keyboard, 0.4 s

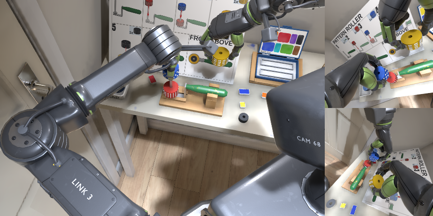R 136 589 532, 0 100 1, -97 0 23, 41, tips 15 17 124, 24 72 125, 6 74 125, -11 43 56, -22 42 51. L 4 626 520, 0 100 0, -4 0 -100, 41, tips 16 -17 124, 24 -72 125, 6 -73 126, -10 -43 56, -22 -41 51. Base. Camera 1567, -3 85 53, 100 3 0

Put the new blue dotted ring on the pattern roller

R> x15 L> f6 x14
